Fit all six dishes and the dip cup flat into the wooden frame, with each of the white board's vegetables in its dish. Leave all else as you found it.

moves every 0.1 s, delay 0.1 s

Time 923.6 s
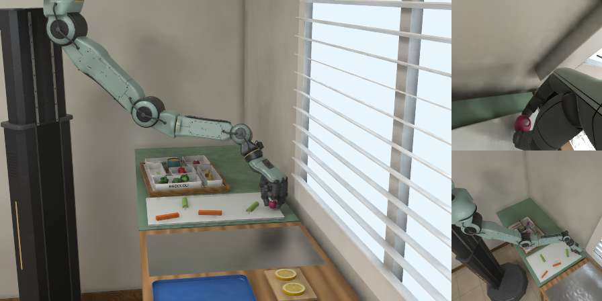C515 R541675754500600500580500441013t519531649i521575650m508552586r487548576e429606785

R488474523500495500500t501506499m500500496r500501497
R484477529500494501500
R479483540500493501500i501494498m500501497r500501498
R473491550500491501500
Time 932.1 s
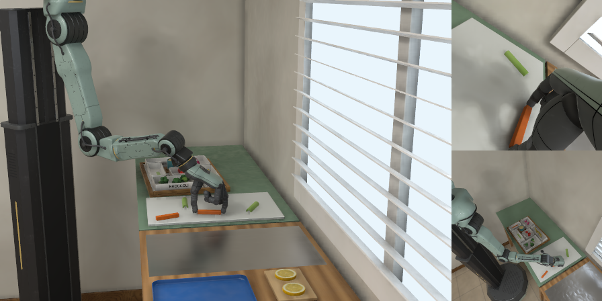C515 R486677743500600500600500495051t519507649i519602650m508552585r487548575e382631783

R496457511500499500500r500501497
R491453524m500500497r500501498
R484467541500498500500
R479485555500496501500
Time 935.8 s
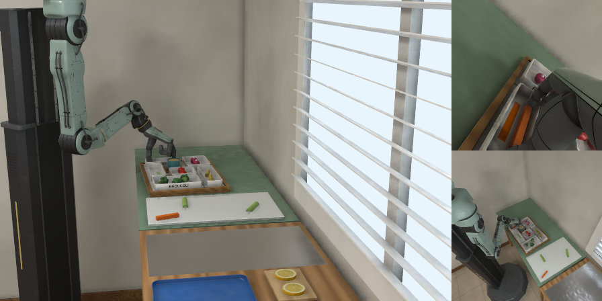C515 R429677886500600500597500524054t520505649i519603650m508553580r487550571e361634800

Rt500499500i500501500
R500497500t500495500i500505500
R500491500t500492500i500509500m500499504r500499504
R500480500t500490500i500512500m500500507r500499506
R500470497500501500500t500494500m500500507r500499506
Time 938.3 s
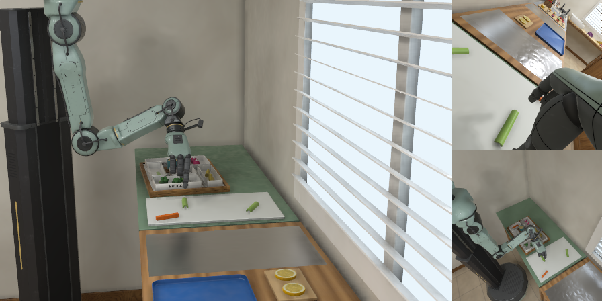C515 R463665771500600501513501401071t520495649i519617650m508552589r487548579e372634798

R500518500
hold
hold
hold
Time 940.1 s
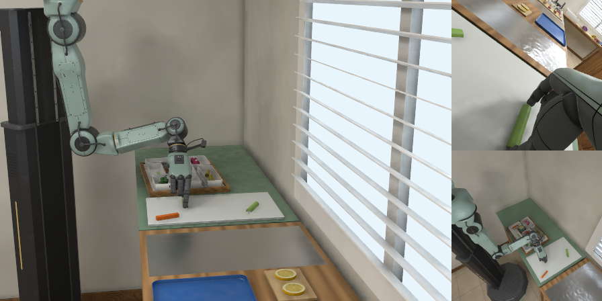C515 R463680770500600500511500401054t519506649i519605650m508552587r487549578e369634798

R500497500t500506500i501494500m500500496r500500497
R500485500t500506500r500500497
R500470501500499500500m500500496r500501497
R500455505500494500500
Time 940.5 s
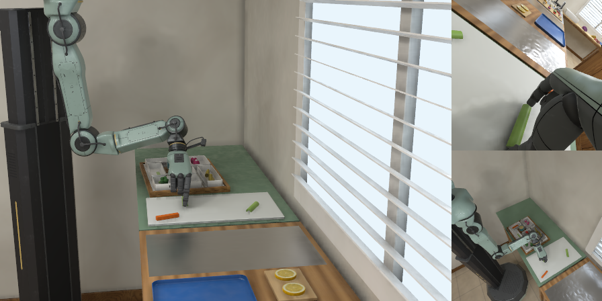C515 R463675770500600500512500401053t519507649i520604650m508553583r487549574e370634798

R499450511500487500500
R497464519500479500500m500501499r500501499
R496483526500473501500
R496494528500470501500
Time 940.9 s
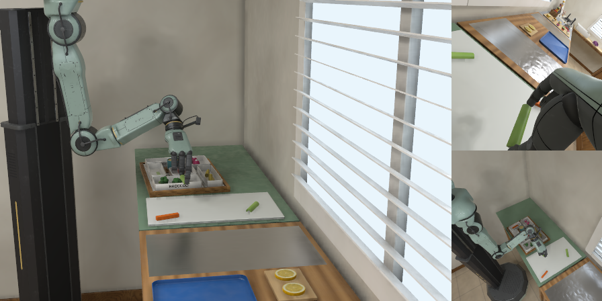C515 R462658777500600500536500407053t519507649i520604650m508553580r487550572e366634798

R496498528501469500500
R496501528501469500500
R496501528501469500500
R496501529501469499500
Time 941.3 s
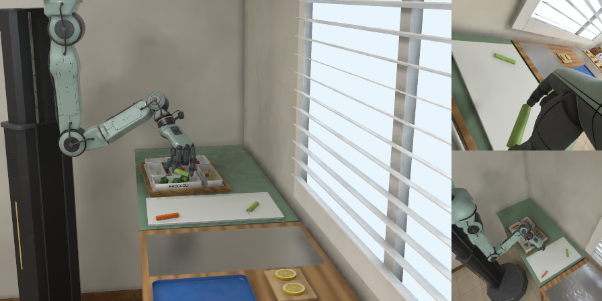C515 R460657789499600499574500433053t519507649i520604650m508553580r487550572e355634797

R496501529501470499500
R495501528501470500500
R495500528501469500500
R493501528501469500500
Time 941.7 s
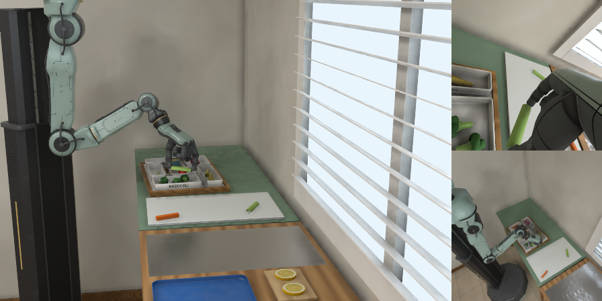C515 R457657802500600499597500474053t519507649i520604650m508553580r487550572e348634796

R492501528501469500500
R491500527501469500500
R490500527501470500500
R489501527501470500500
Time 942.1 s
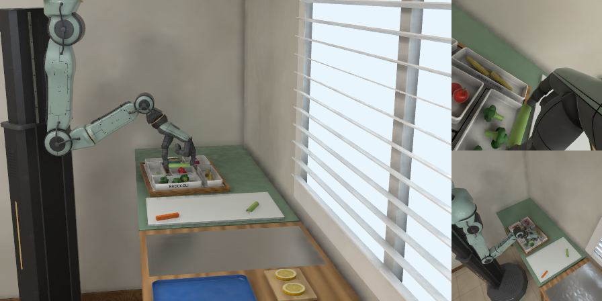C515 R454657814500600499598500522053t519507649i520604650m508553580r487550572e346634796

R487501527501469501500
R486501527501469501500
R486501527501469501500
R484501527501469501500
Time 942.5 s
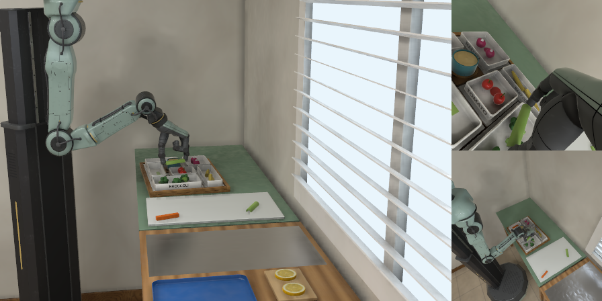C515 R448657826501600499577500564053t519507649i520604650m508553580r487550572e349634796

R483501526501469501500
R483501526501469501500
R484500527501469501500
R484500527501470501500
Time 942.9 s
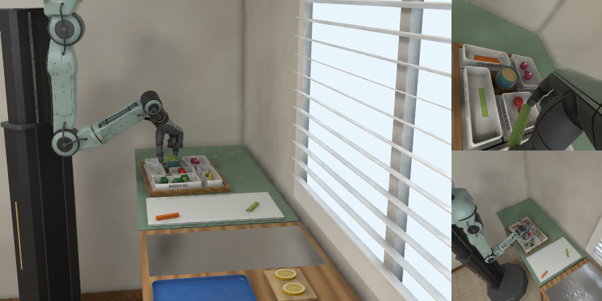C515 R440657838501600499539501592053t519507649i520604650m508553580r487550572e356634797

R484501526501470502500
R483506526501469502500
R484514525501471501500t502505500i500495500
R488527518501479501500
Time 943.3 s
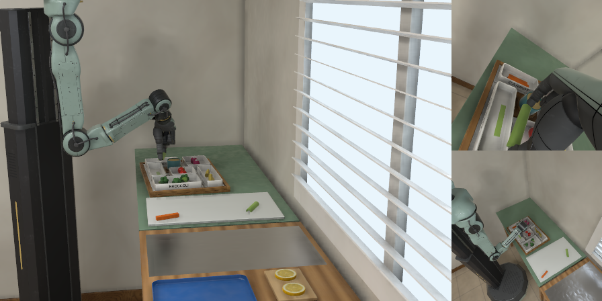C515 R433659849501600500493501600053t519507649i520604650m508553580r487550572e363634799

R493538511500487501500
R497538505
R499530501501499500500t499506500
R500517499501500500500
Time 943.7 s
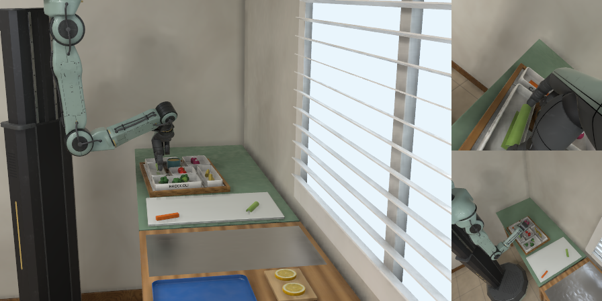C515 R430674853500600499476501597053t521507649i520604650m508553580r487550572e362634798

hold
hold
hold
R499501500t500504500i500496500
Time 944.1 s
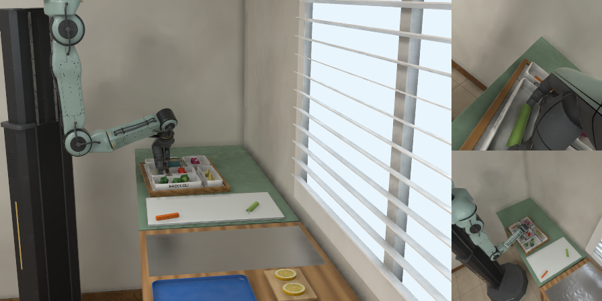C515 R430677853500600500476500597053t520507648i520604650m508553580r487550572e362634798

Rt500501500i500499500
Rt500499500i500501500
R500500500
Rt500499500i500501500
Rt500499500i500501500
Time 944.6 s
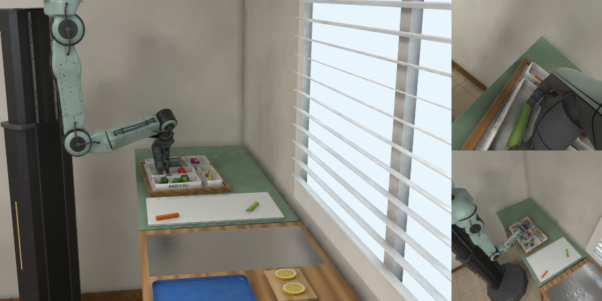C515 R430677853500600500476500597055t520506648i519606650m508553580r487550572e362634798

R500497500t500497500i500503500
R501491500t500494500i500507500m500499503r500499502
R503481497t500492500i500509500m500499506r500499505
R508473491500502500500t500492500i500508500m500500507r500499506
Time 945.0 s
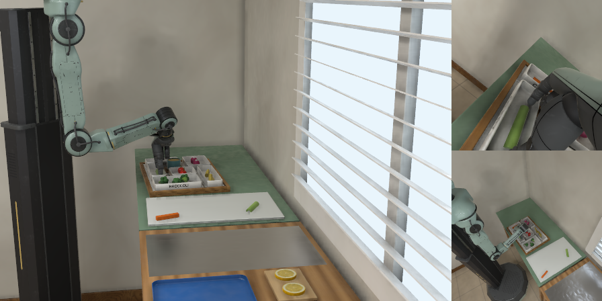C515 R430673853500600500476500597064t520500649i519613650m508552583r487549574e363634798

R522474477500505499500t500495500m500500506r500499505
R536480463500507498500r500499503
R543489456500508498500
R545496453500508497500m500500501r500500501
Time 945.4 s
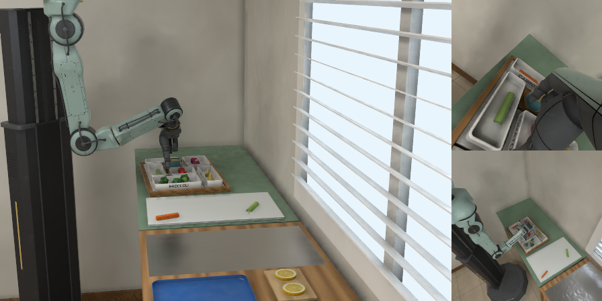C515 R444664839503600501486499599071t520495648i519617650m508552589r487548579e371634799

R545500453500508497500
R544501454499509497500
R545500453498509497500
R545500453499509497500
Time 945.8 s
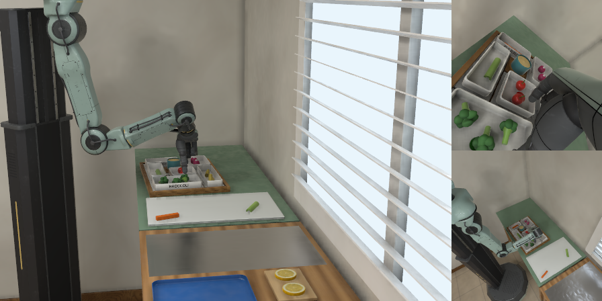C515 R465664818507600501499499600071t520495648i519617650m508552589r487548579e384631795

R545501453499509497500
R545501453498509496500
R545500453498509496500
R545500454499509496500
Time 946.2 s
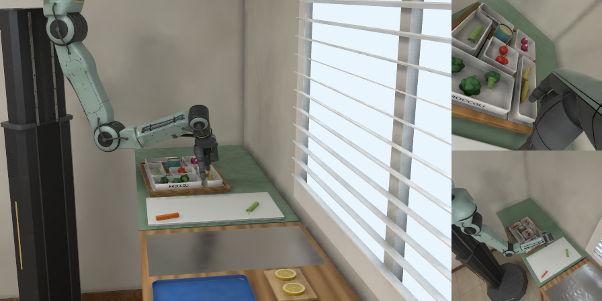C515 R485664798511599499513500599071t520495648i519617650m508552589r487548579e399626787

R545500453499509496500
R545500453498508497500
R545501454498508497500
R543502456498509496500
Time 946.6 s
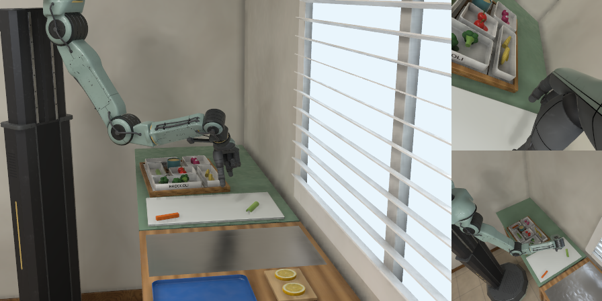C515 R505664777514599497525500597071t520495648i519617650m508552589r487548579e414616777

R538504460498508496500
R534507465499507497500
R527513473499505497500
R517519483498503498500
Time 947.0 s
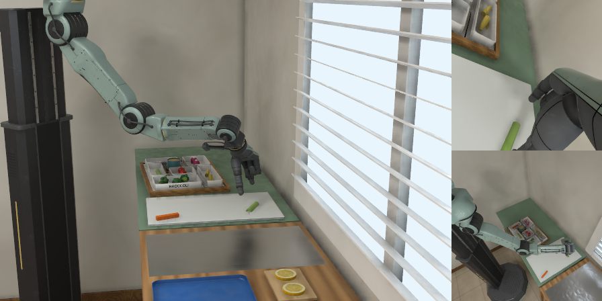C515 R520667762517598494535499594071t520495648i519617650m508552589r487548579e426604769

R508517492499502499500
R503508498499501499500
hold
hold
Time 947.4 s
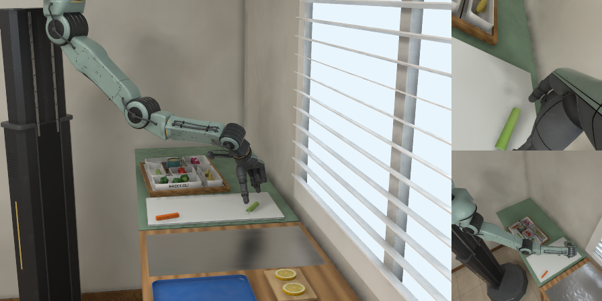C515 R523672760518598493536500593071t520495648i519617650m508552589r487548579e428602767

R500502500t500501500i500498500
R500509501t500505500i500495500
R500515501500499500500t500506500i500494500
R500518501t499506500i500494500
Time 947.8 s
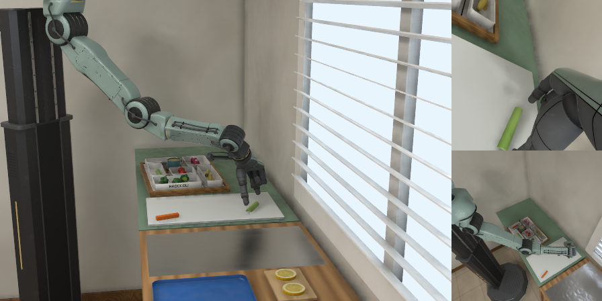C515 R522675760518598493536500593064t520499649i519612650m508552589r487548579e429601767

R500517501t499506500i500494500
R500510500t500506500i500494500
R500503500t500505500i500494500
Rt500505500i500494500
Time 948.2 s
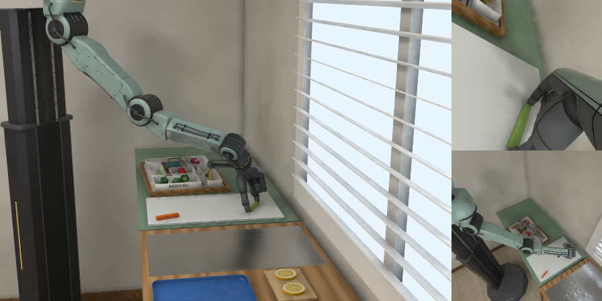C515 R523680760518598493536500593055t519505649i519606650m508552589r487548579e430599767

Rt500503500i500496500
Rt500505501i500494501m500500497r500500497
Rm500500496r500500496
Rt500507500i501493500
Ri501494500m500500496r500500497
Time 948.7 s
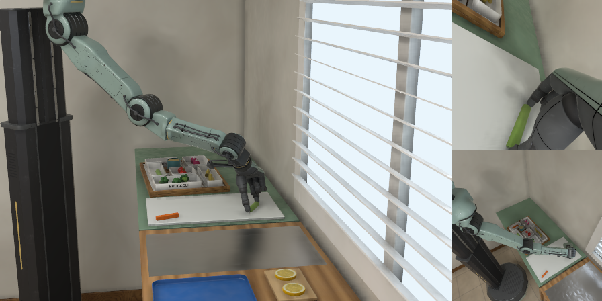C515 R523680760518598493536500593053t519506649i519604650m508553586r487549576e430599767

Rm500500496r500500497
hold
R500497500m500500497r500501498
R499485500
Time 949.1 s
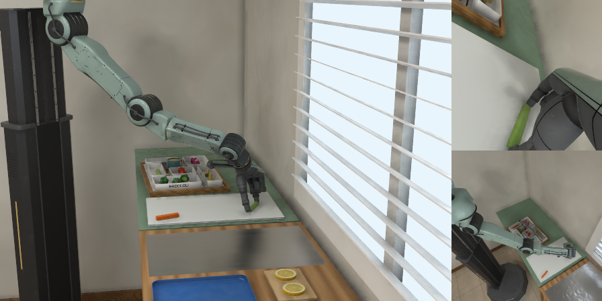C515 R523680760518598493536500593052t519507649i520604650m508553582r487549573e430599767

R497473502500499500500
R491471509500498500500r500501499
R484474516501497501500
R480477519501497502500
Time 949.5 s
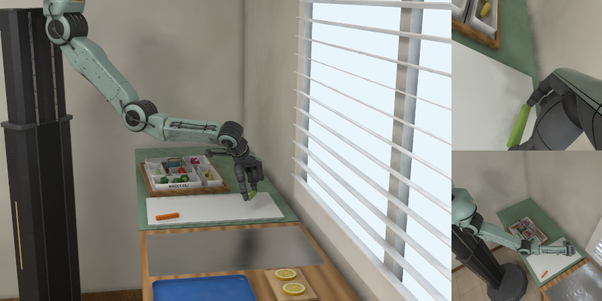C515 R518668764518598493533500594052t519507649i520604650m508553581r487550572e423607770

R475482524501495502500
R466489533501493502500
R459494540501493503500
R455498543501492504500
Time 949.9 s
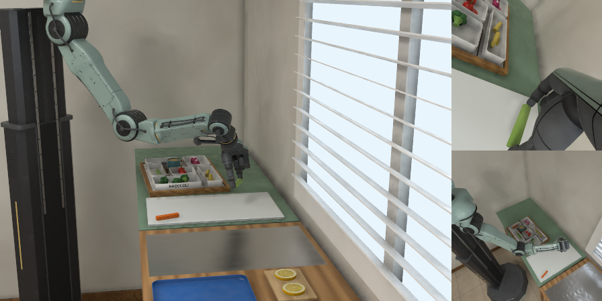C515 R504662777516599495525500597052t519507649i520604650m508553581r487550571e412618778

R454500544501491504500
R454501544501491503500
R454501544502491504500
R453501544502492504500
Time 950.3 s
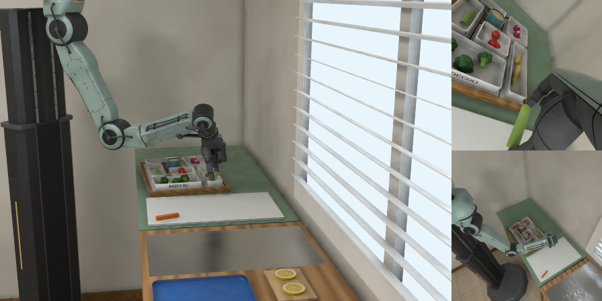C515 R483662797513599498512501599052t519507649i520604650m508553581r487550571e397627787

R453501544501492504500
R453501545501491504500
R454501545501491504500
R454501545501491504500
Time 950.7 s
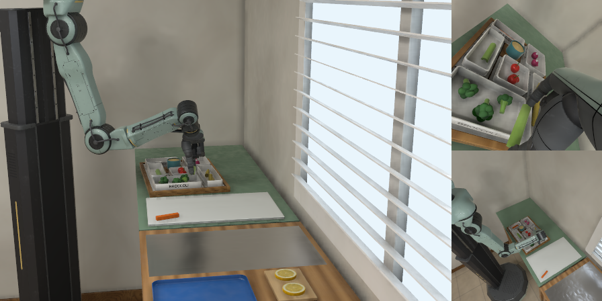C515 R462662816508600499499501600052t519507649i520604650m508553581r487550571e382632795

R454500545501491503500
R454500544501492503500
R454502544501492504500
R456505542501492504500
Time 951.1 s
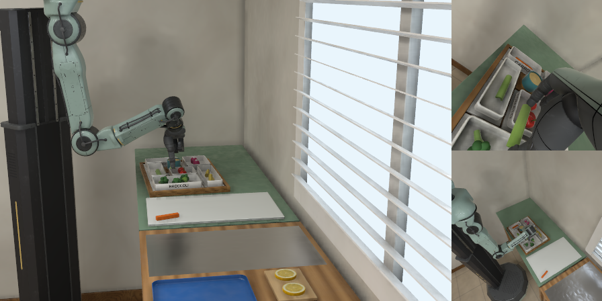C515 R441662835504600499487501599052t519507649i520604650m508553581r487550571e368634798

R459511539501492503500
R465521534501493503500
R474527525501495502500
R487529513
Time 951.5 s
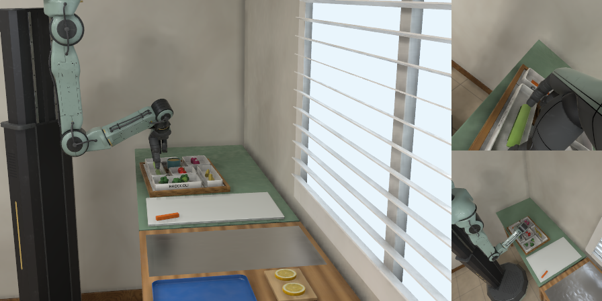C515 R426670849501600499477501597052t519507649i520604650m508553581r487550571e358634797

R495525504501499501500
R499513501
hold
hold
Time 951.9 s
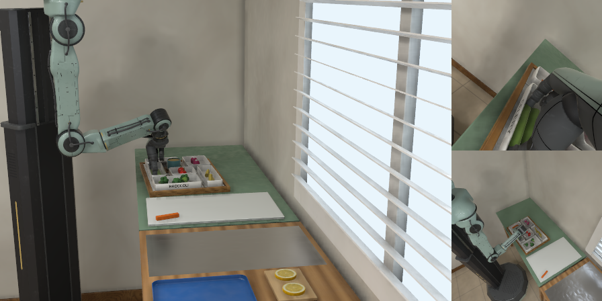C515 R424677850500600500476500597052t519507649i520604650m508553581r487550571e356634796

hold
R500501500t501503500i500497500
Rt500501500i500499500
Rt500499500i500501500
hold
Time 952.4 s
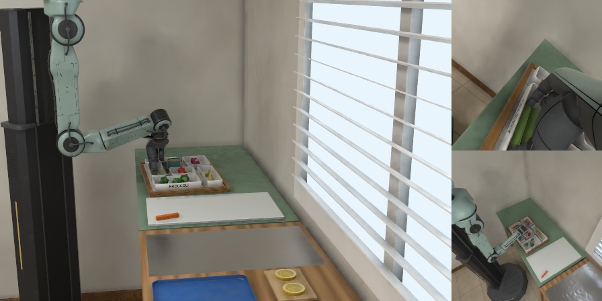C515 R424677850500600500476500597054t520506648i520605650m508553581r487550571e356634796

Rt500499500i500501500
Rt500499500i500501500
R500497500t500495500i500505500
R500492500t500492500i500508500m500500504r500499504
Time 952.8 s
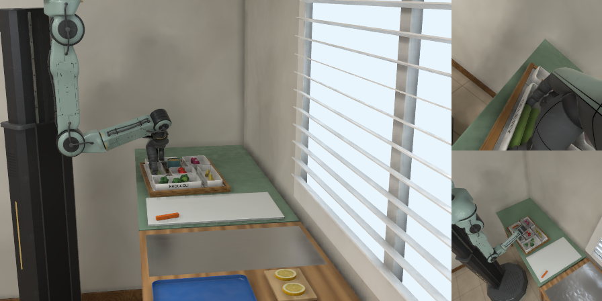C515 R424676850500600500476500597057t519504648i520607650m508553581r487550571e356634796

R500483497500501500500i500508500m500500506r500499506
R501475491500503500500t500496500m500500507r500499506
R506475474500509500500m500500505r500499504
R510480456500515500500r500499503
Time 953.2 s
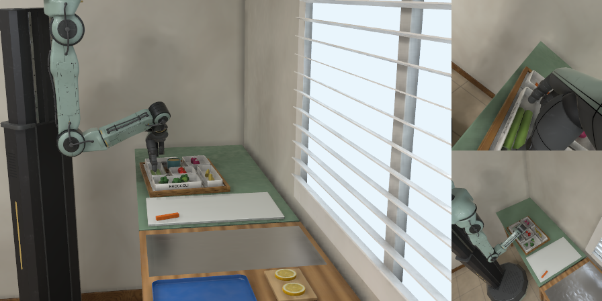C515 R426667845501600500483500599068t519497648i519615650m508552588r487549578e356634796

R510489449500517501500
R510496448499517501500m500500501
R511499448499517500500
R511500449499516500500
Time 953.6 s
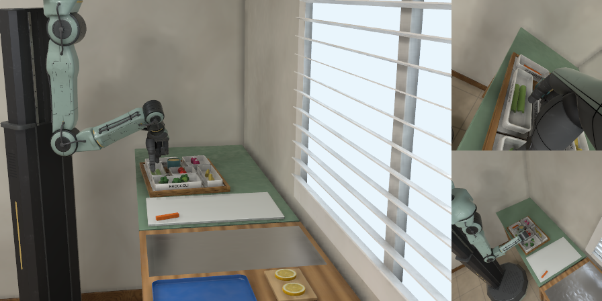C515 R431663822500600502509498600068t519497648i519615650m508552589r487548580e352634798

R511501448498517500500
R512501446498518500500
R512501443498518501500
R512501442498519501500
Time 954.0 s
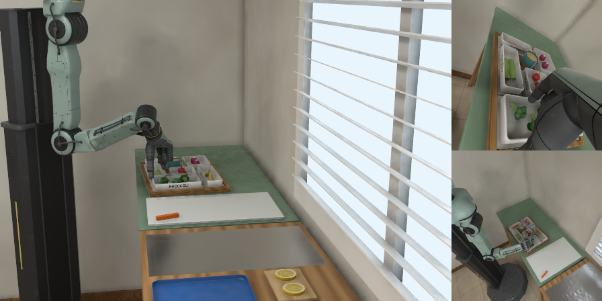C515 R436664798500600501535499594068t519497648i519615650m508552589r487548580e355634799

R513501441499519500500
R513501440499519500500
R513500440498520500500
R513500441498520500500
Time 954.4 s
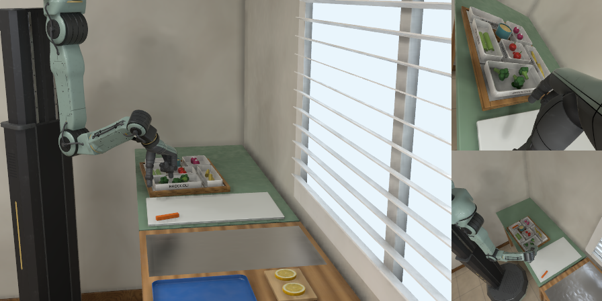C515 R442664772500600501561499579068t519497648i519615650m508552589r487548580e363634794

R512501441498519501500
R512501441499519501500
R512503443499519500500
R511507446498518500500
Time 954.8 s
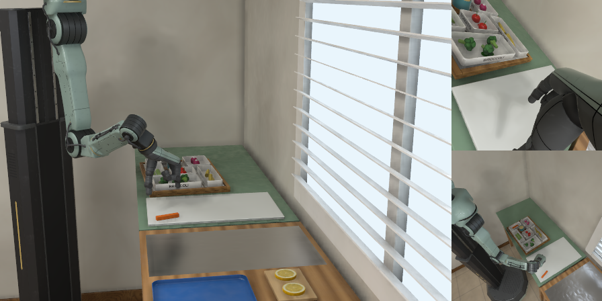C515 R448664747500600501581499558068t519497648i519615650m508552589r487548580e371633785

R509512455498514500500
R506517472499509500500
R503518487499505500500
R501511496
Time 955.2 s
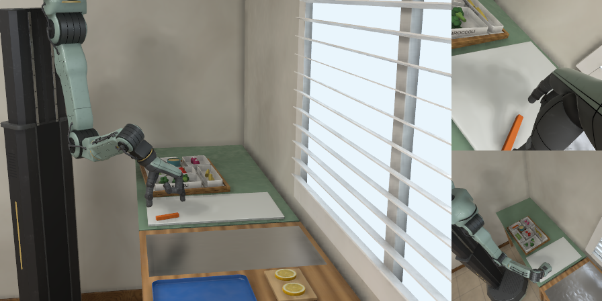C515 R451671734500600501589500545068t519497648i519615650m508552589r487548580e373632780

hold
R500500500
hold
R500503499t500504500i500497500
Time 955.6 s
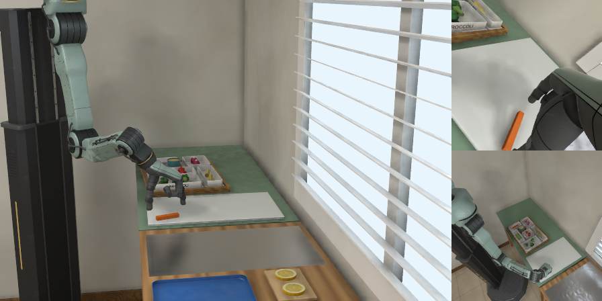C515 R451671733500600500589500545068t519497649i519615650m508552589r487548580e373632780

R501511499t500506500i500495500
R501517500i500495500
R501519500t500505500i500495500
R500515500t500505500i500495500
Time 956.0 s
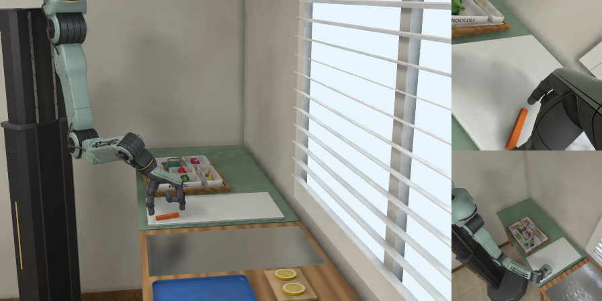C515 R451678733500600500589500545059t520503649i520609650m508552589r487548580e373632781

R500507500t500505500i500495500
Rt500505500i500495500
R500500500t500505500i500495500
Rt500501500i500499500
R500500500500499500500t500504500i500495500m500500499r500500499
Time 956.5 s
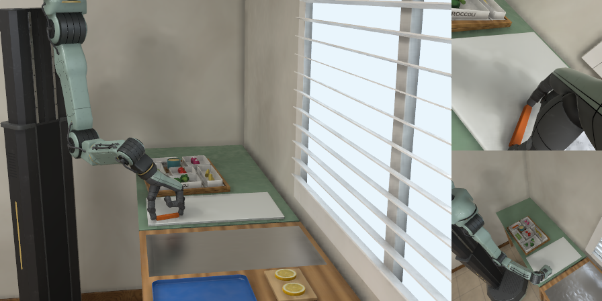C515 R451680733500600500589500545052t520508648i519604650m508552589r487548580e372632781

Rt500505500m500500496r500500496
Rt500506500i500494500
Rt500506500i500494500m500500496r500500496
Rm500500496r500500497
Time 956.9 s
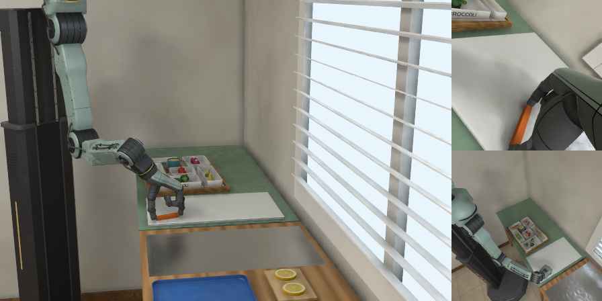C515 R451680733500600500589500546051t519508648i519604650m508552585r487548576e373632781

Rm500500496r500500497
R500494500m500500496r500501497
R500480500
R500463500
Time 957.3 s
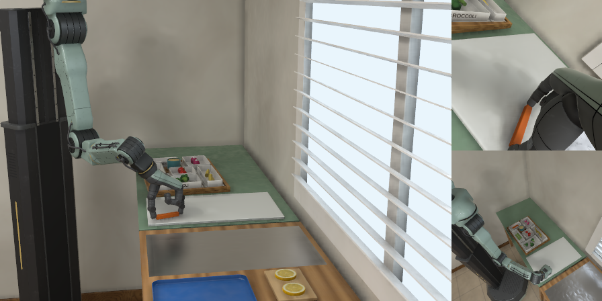C515 R451676733500600500589500546051t519508648i519604650m508553581r487549572e373632780

R500448501
R500443509
R500452528i501494500r499501499
R500467547500501500500
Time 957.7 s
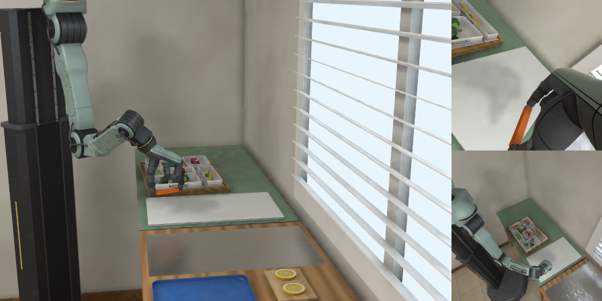C515 R451653738500600500589500546051t519508648i519603650m508552580r487549572e375632779

R499484559
R499496565
R499500567
R499501564
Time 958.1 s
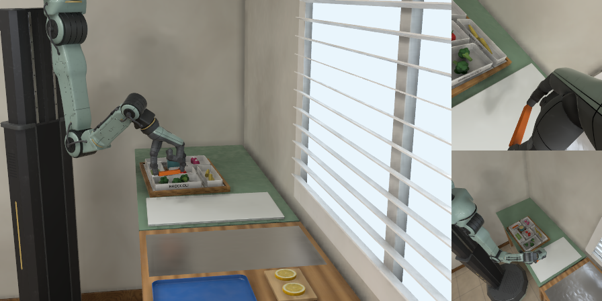C515 R450649766500600499589500545051t519508648i520603650m508552580r486550571e365634793

R499501560502501500500
R498501557
R497500554501501500500
R497500551
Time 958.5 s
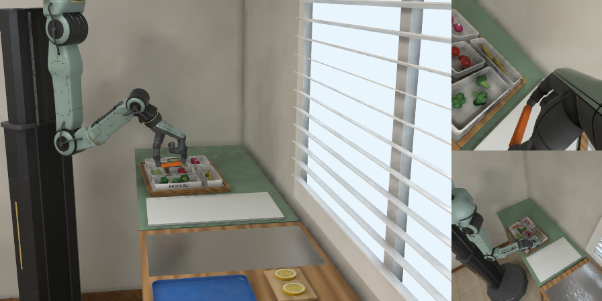C515 R449649791499600499590501543051t519508648i520603650m508552580r486550571e354634799

R497501548501501499500
R496501545
R495500544501502500500
R494500543501502500500
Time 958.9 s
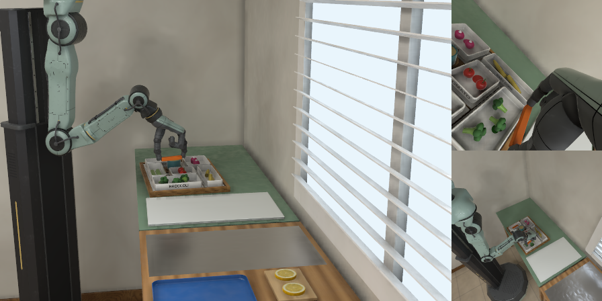C515 R447649812500600499591501541051t519508648i520603650m508552580r486550571e347634798

R494501542501502499500
R493501541
R493500540501501500500
R493499539501502500500
